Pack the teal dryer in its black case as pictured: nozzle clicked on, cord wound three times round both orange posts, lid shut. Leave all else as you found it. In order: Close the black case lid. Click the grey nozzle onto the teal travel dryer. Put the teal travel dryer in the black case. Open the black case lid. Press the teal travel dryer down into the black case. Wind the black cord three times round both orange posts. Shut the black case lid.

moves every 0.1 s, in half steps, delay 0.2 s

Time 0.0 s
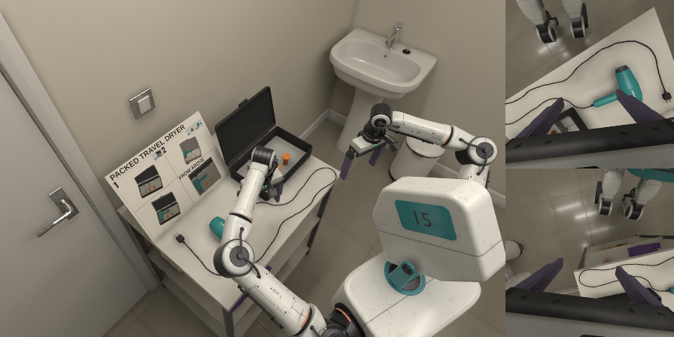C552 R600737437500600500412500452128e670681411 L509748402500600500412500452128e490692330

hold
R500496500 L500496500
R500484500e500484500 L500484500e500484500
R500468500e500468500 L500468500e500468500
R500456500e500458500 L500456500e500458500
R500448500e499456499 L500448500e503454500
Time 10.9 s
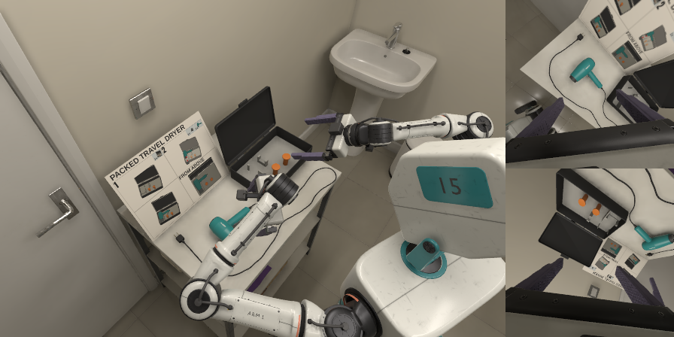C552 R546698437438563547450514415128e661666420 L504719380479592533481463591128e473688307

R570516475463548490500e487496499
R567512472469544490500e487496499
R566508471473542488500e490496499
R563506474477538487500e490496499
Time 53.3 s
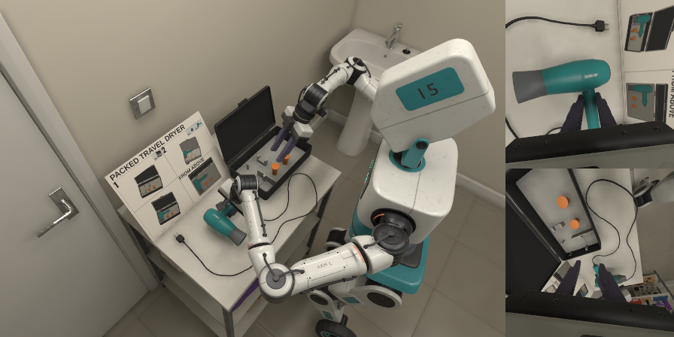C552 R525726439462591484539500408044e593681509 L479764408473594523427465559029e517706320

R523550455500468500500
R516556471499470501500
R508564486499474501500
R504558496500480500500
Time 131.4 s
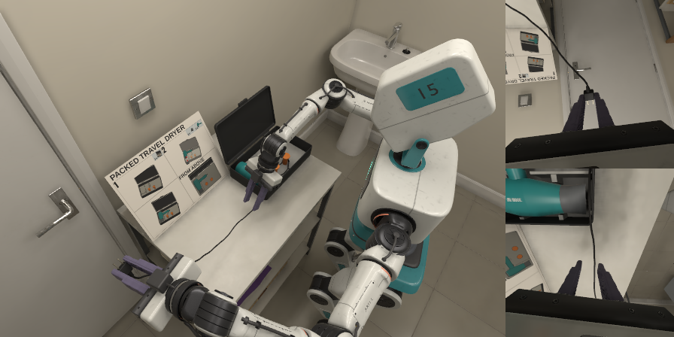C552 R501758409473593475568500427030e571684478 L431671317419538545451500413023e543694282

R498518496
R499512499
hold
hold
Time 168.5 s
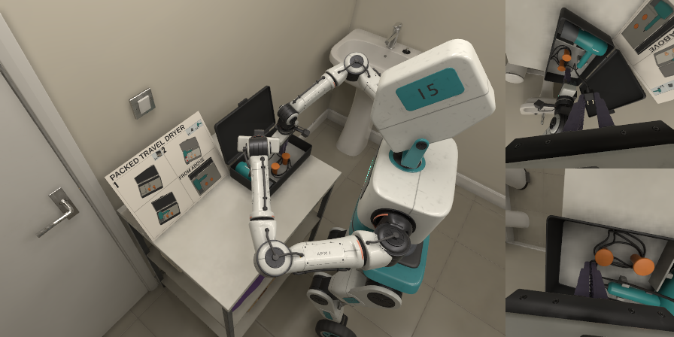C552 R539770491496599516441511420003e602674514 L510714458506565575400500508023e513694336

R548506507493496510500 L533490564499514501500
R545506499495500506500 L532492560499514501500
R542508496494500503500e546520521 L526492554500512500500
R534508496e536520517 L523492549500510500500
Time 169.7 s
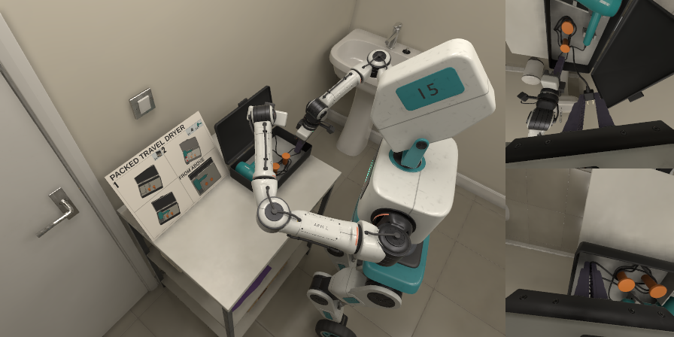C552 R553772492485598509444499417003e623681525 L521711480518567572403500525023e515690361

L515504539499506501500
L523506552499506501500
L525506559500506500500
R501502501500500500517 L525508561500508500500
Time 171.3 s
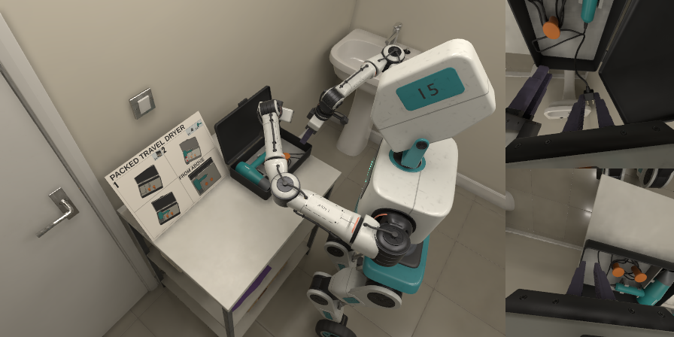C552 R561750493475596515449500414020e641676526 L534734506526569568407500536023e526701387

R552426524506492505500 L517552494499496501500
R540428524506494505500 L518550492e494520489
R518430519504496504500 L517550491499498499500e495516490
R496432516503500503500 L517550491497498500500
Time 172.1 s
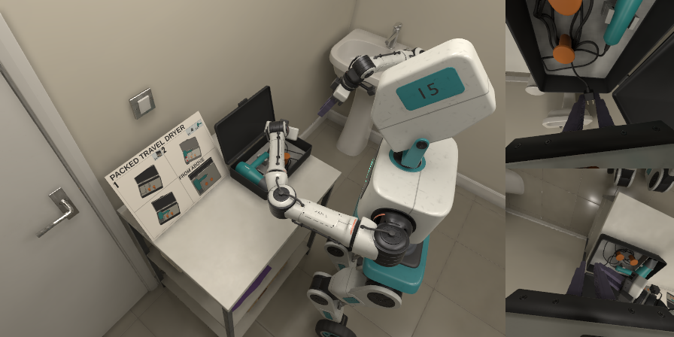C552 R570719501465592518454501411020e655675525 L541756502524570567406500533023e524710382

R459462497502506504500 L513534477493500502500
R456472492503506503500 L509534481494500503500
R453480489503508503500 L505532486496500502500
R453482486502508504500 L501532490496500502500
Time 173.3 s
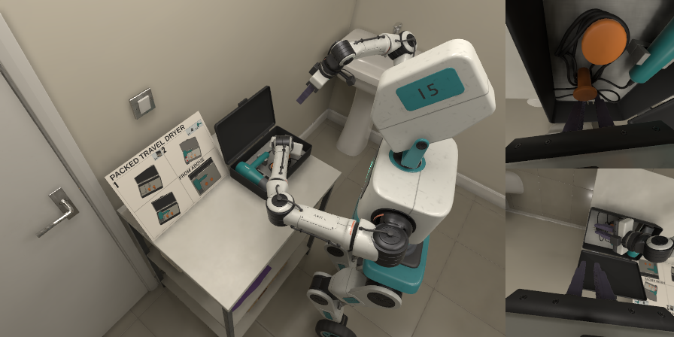C552 R549704497465590525444501417020e635658518 L545772495521577561406500533023e524713380

L501506499500500500519
hold
hold
hold
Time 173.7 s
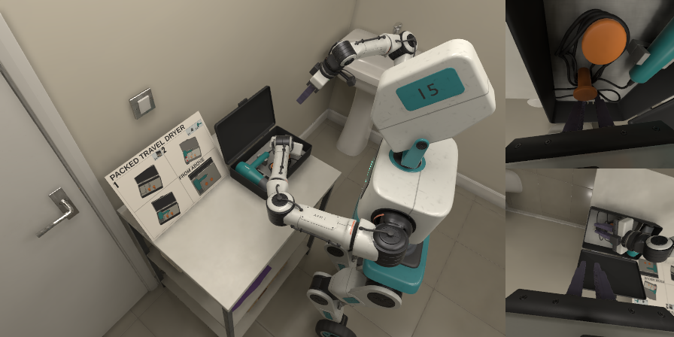C552 R549704497464590525444500417020e636659518 L545772495521577561406500533025e524714380

hold
hold
L500498500
L499492499
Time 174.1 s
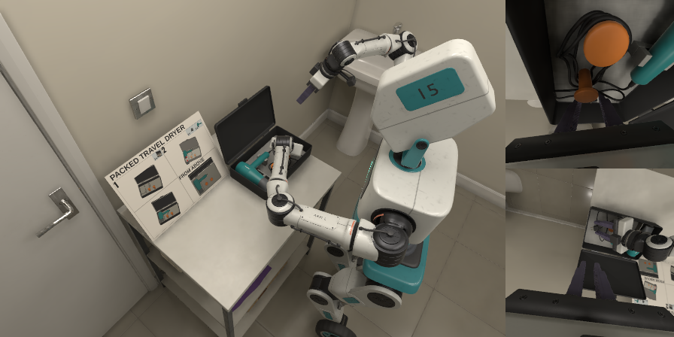C552 R549704497464590525444500417020e636659518 L545773495521577561406500533042e524714380

L498482496
L498466493
L495452490
L495444487
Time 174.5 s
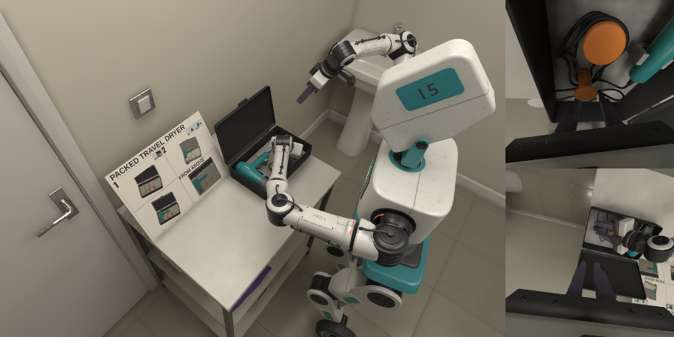C552 R549704497464590525444500417020e636659518 L545769494521577561406500533042e523712379

L492440482500498500500
L483440471500494500500
L476442458501492499500e477464454
L467446444504488498500e474464437
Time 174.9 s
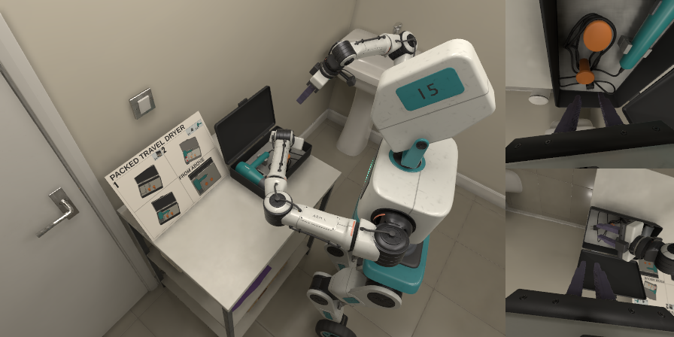C552 R549704497464590525444500417020e636659518 L543756490520577561405500531042e519705374

L460446435504484498500
L457448429504482498500
L455448428503480500500
L455448428501480499500
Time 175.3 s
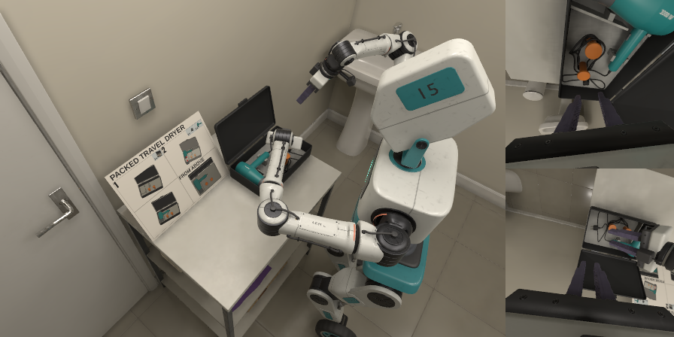C552 R549704497464590525444500417020e636659518 L534744476513574566402499520042e514698358

L452448428504482498500
L450454428504482498500e500480418
L447460428501480499500e505480422
L441468428501480499500e509488426
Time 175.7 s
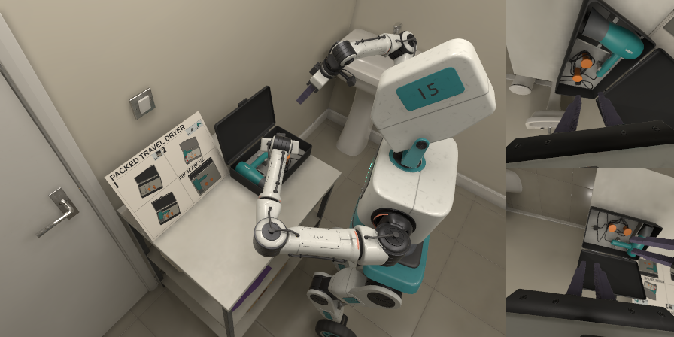C552 R549704497464590525444500417020e636658519 L524733460503572569400500505042e513694339

L435478426500480500500e513492425
L433482426500478500500
L434484427500478500500
L434484430501478501500
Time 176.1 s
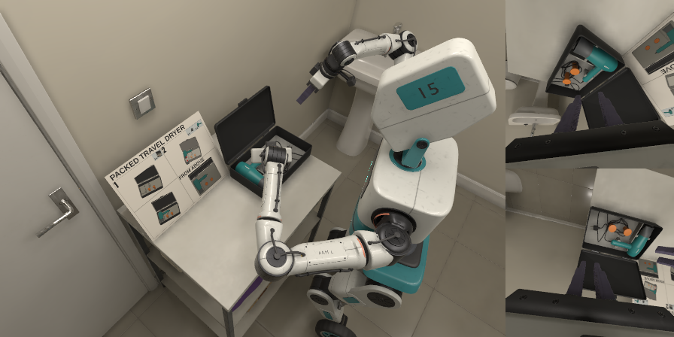C552 R549704497464590525444500417020e636659518 L510727444492572569401500488042e516692323

L440486435501480501500
L455492452500486500500
L471494470500492500500
L485496486500496500500
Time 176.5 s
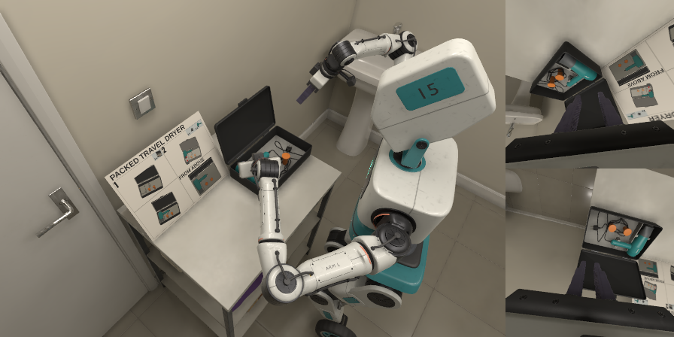C552 R549704497464590525444500417020e636658518 L498724430482571568403500475042e520692311

hold
hold
R497500500500500500540
R486500500500500500540
R470500502499502499540
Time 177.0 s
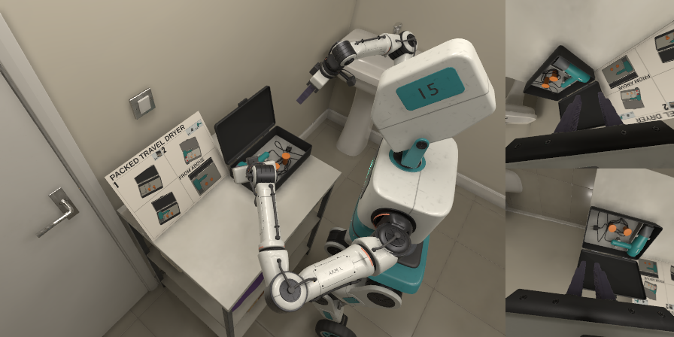C552 R548704497464590525444500417020e636658518 L496724428481571568404500473042e520693310

R446500505499502499540
R427502508499502499540
R414500510499504499520e430484470
R408500510499504499500e425484463
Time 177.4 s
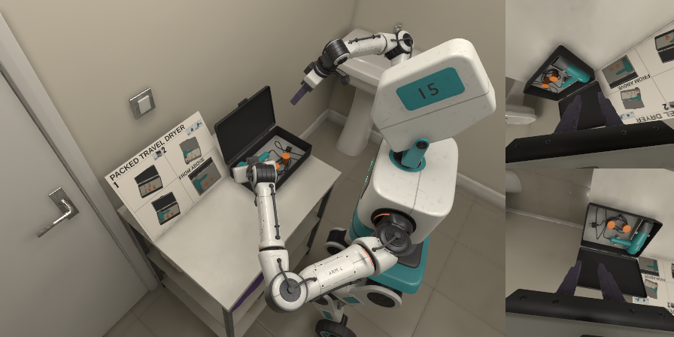C552 R538704498466591524442500418071e626657516 L496724429481571568404500473042e520692310

R407498509499504499500 L500500500
R407500509499504499500
R407500509500504500500
R407500509500504500500
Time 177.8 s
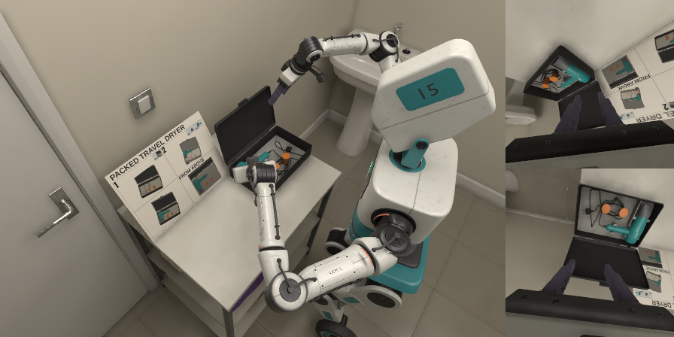C552 R518704500469592524440500420072e609655507 L496724429481571568404500473042e520693310

R408500510499504499500
R411502510
R427508505499502501500
R448516503
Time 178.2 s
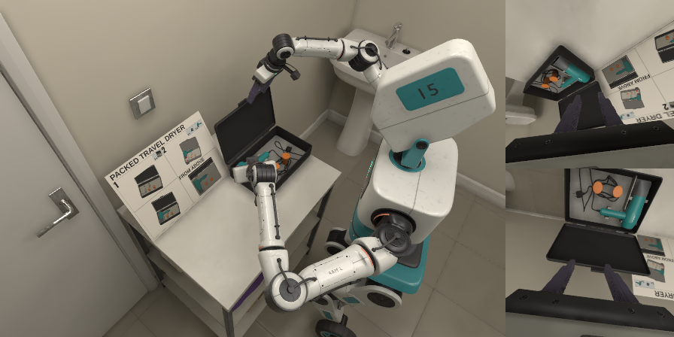C552 R500704502471593523438501422072e590660494 L496724429481571568404500473042e520693310

R473524499501502501500
R491528497e501502501
R501526496e510498515
R504516498e510500515
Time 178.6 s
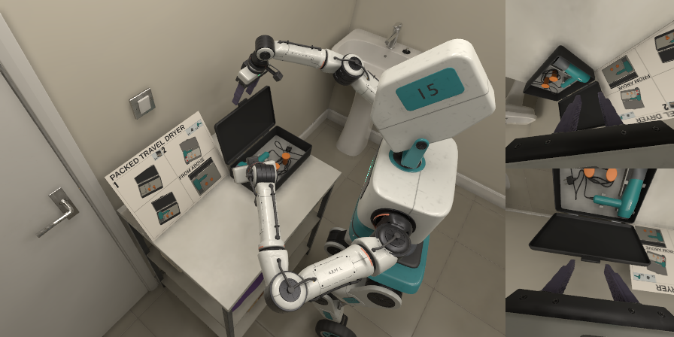C552 R491709502472593524437500423072e583664488 L496724429481571568404500473042e520693310

R501508499
R500502500
hold
R500500500500500500474
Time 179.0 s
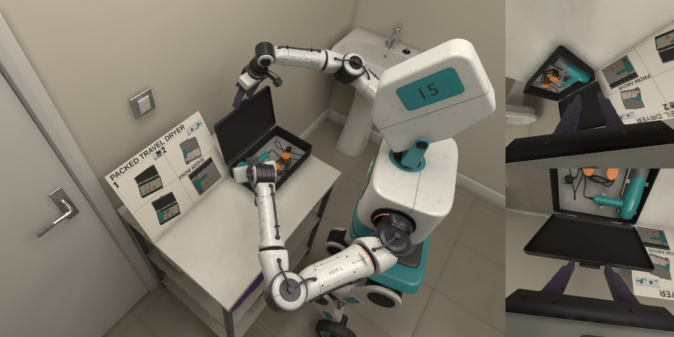C552 R491712502472593524436500423072e584664490 L496724429481571568404500473042e520693310

hold
hold
hold
hold
hold
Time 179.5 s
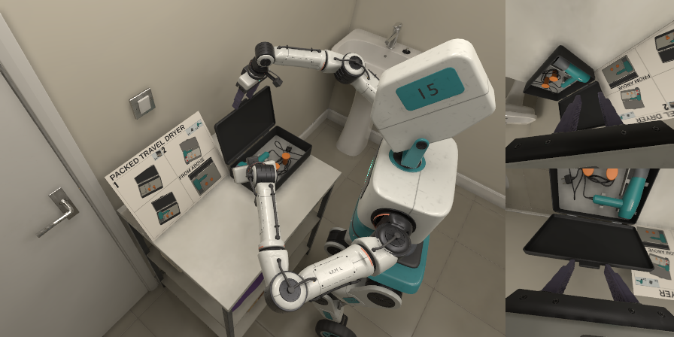C552 R491712502471593524437500423053e584664490 L496724429481571568404500473042e520693310

R500500497
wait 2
R510498490500500503500
R523494478
R543490460502498504500
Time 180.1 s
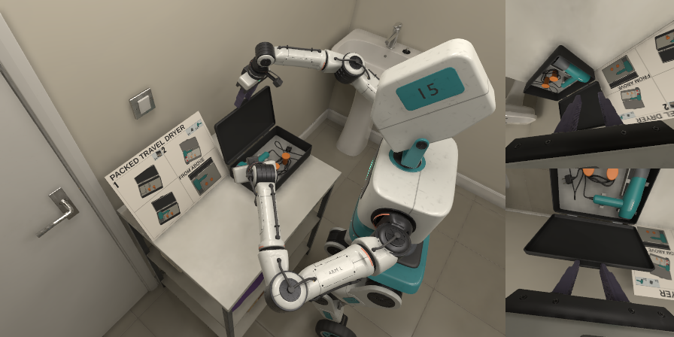C552 R492711501471592525436500423050e586663491 L496724429481571568404500473042e520693310

R558492450503498506500
R569498441503498506500e559466533
R572504438503498506500
R573514437503498506500
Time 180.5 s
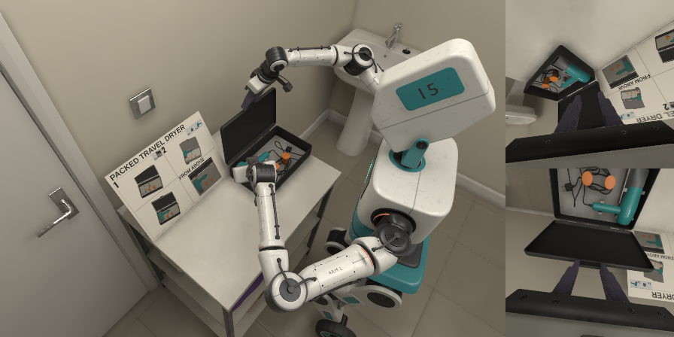C552 R502709493467590528436500423050e597656499 L496724429481571568404500473042e520693310

R572522438503500506500
R569532441503500506500e531482507
R566540444503500506500
R563548447504498507500
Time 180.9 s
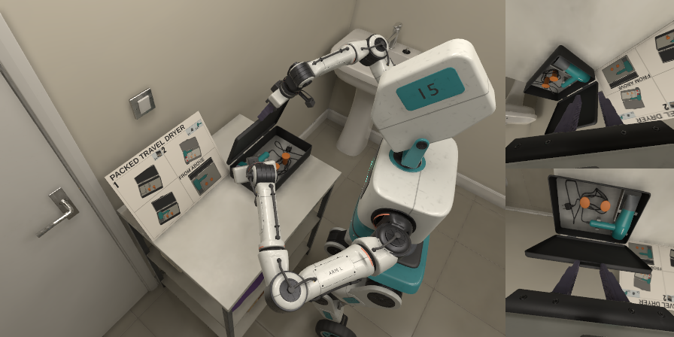C552 R520713479461586532437500423050e606652502 L496724429481571568404500473042e520693310

R558554450504498507507
R554562454504500507506
R550568459504500507500e482496484
R544572462504498507500e472500477
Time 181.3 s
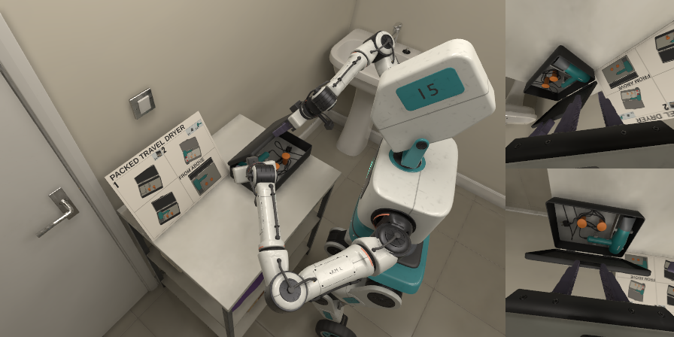C552 R531723469457583535437500423050e607650501 L496724429481571568404500473042e520693310

R539578468504500504500e458508472 Le500492500
R533582473504500504500e447518469
R526582478504498507500e442526468
R518576484e447532469
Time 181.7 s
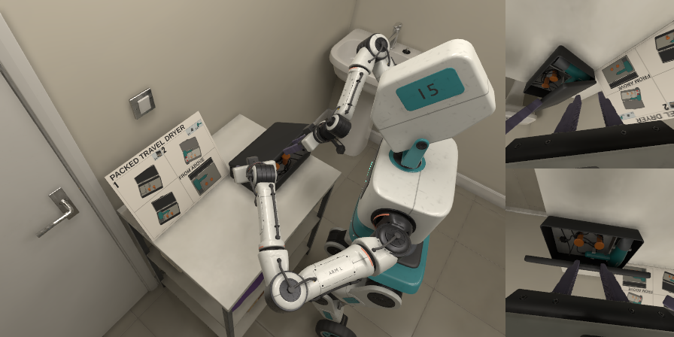C552 R541739461452579539436500423050e597651495 L496724429481571568404500473042e520692310

R512564490500498503500
R507550493500498503500
R504540496501498501500
R501528499
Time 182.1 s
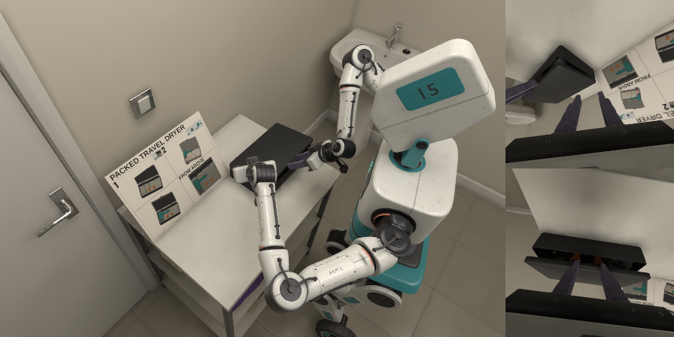C552 R545756458449575542436500423050e586658488 L496724429481571568404500473042e520692310

R501516499499498501500
hold
hold
R501512499499500499518
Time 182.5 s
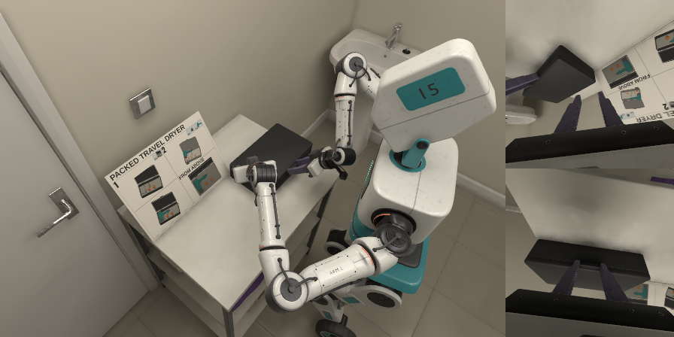C552 R545759458447574543437500423050e584661486 L496724428481571568404500473042e520692310

hold
hold
R499508501497498497500
hold
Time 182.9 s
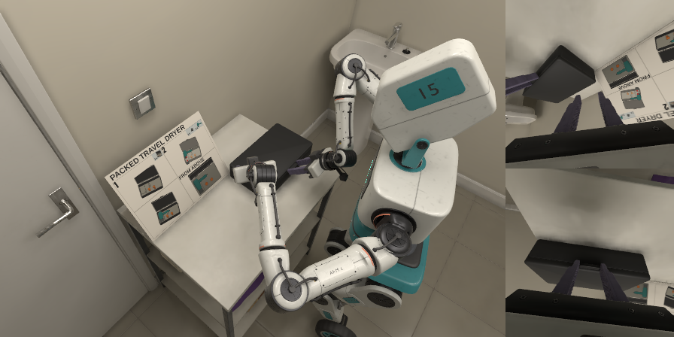C552 R545760458447573543436500423050e583661486 L496724428481571568404500473042e520692310

hold
R497498500
hold
hold
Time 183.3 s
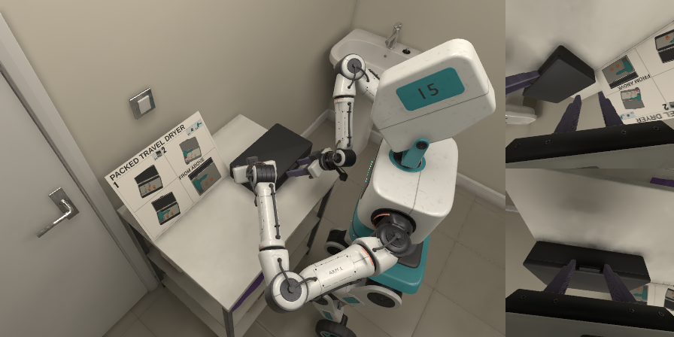C552 R545760457448574542437500422068e583662486 L496724429481571568404500473042e520692310

R500498500
R501496499499498499500
R507486493496496493500
R512474490493496488500
R511456494490496485500e552464538
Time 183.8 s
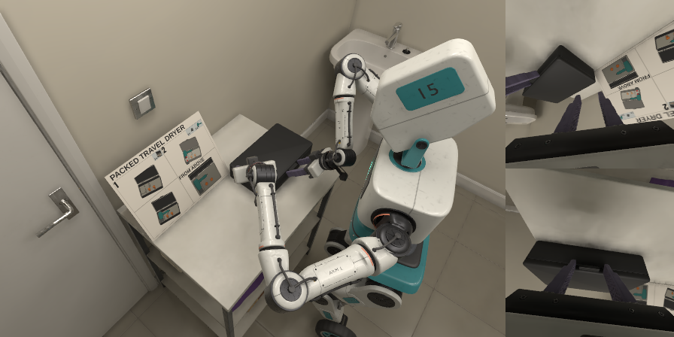C552 R546759457449576540438500422068e585660488 L496724429481571568404500473042e520692310

R504440498487494482500e569462549
R496428504484494479500e575470551
R492428509485496481500
R492442506490496485500
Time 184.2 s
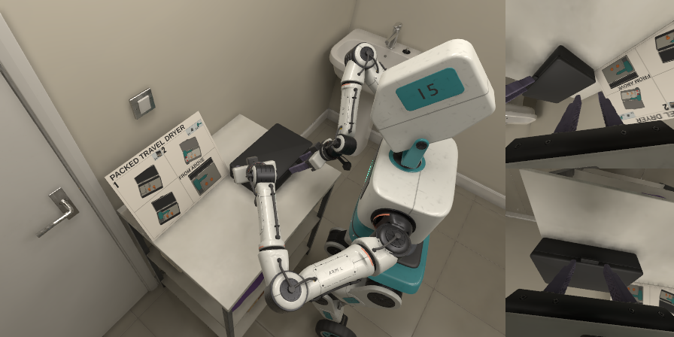C552 R547749456457584532441500419068e599653498 L496724429481571568404500473042e520692310

R494462503493498490500
R497482503
R499494501499500499500
hold
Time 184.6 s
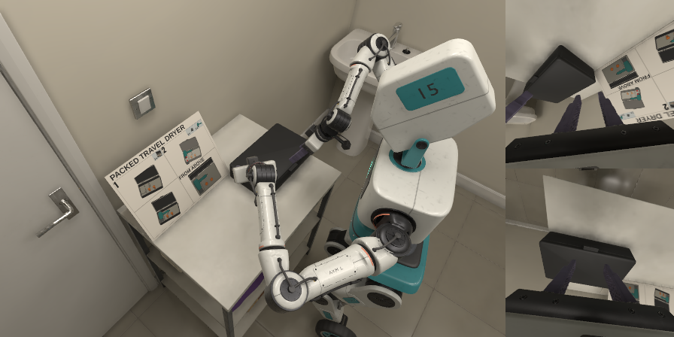C552 R545737457465590524442499418068e605652502 L496724429481571568404500473042e520692310

hold
hold
hold
hold
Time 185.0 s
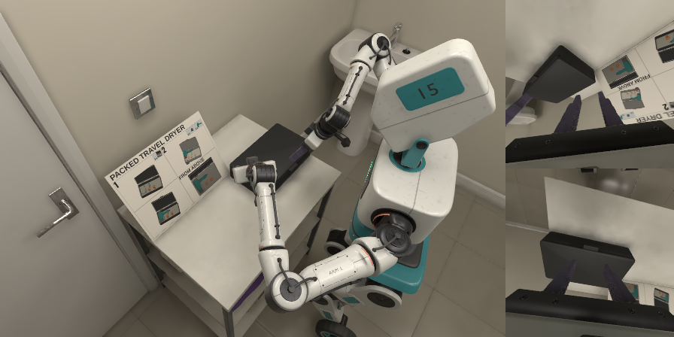C552 R545737457465591524442499418068e605652503 L496724429481571568404500473042e520692310

hold
hold
hold
hold
